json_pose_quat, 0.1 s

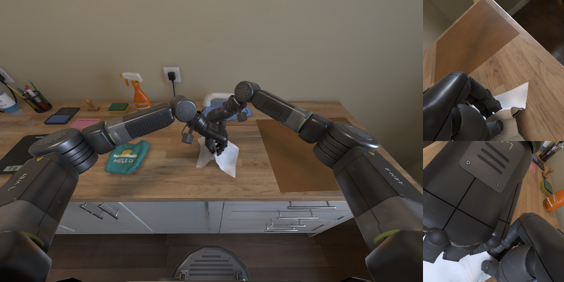R 544 -18 1000, 0 0 -100, 10 100 0, 0, tips 16 36 125, 17 52 126, 4 49 125, -12 47 122, -28 49 109. L 449 -20 1000, 0 0 -100, -3 100 0, 0, tips 13 -36 124, 23 -51 125, 4 -51 126, -12 -48 122, -28 -49 109. Base. Head 0 48. Camera 73 0 1481, 67 0 -74, 0 -100 0
{"right": {"position": [0.544, -0.018, 1.000], "rotation": [0.001, -0.048, -0.999, 0.001], "gripper": 0.000, "thumb": [0.016, 0.036, 0.125], "index": [0.017, 0.052, 0.126], "middle": [0.004, 0.049, 0.125], "ring": [-0.012, 0.047, 0.122], "little": [-0.028, 0.049, 0.109]}, "left": {"position": [0.449, -0.020, 1.000], "rotation": [0.001, 0.014, -1.000, 0.001], "gripper": 0.000, "thumb": [0.013, -0.036, 0.124], "index": [0.023, -0.051, 0.125], "middle": [0.004, -0.051, 0.126], "ring": [-0.012, -0.048, 0.122], "little": [-0.028, -0.049, 0.109]}, "base": [0.000, 0.000, 0.000], "head": [-0.001, 0.836]}

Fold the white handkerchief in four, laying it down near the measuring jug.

{"right": {"position": [0.544, -0.018, 1.032], "thumb": [0.017, 0.061, 0.115], "index": [0.019, 0.037, 0.120], "middle": [0.005, 0.044, 0.122], "ring": [-0.012, 0.048, 0.122], "little": [-0.027, 0.050, 0.109]}, "left": {"position": [0.449, -0.020, 1.032], "thumb": [0.017, -0.057, 0.116], "index": [0.020, -0.040, 0.120], "middle": [0.005, -0.043, 0.122], "ring": [-0.012, -0.045, 0.120], "little": [-0.027, -0.050, 0.109]}, "head": [-0.004, 0.834]}
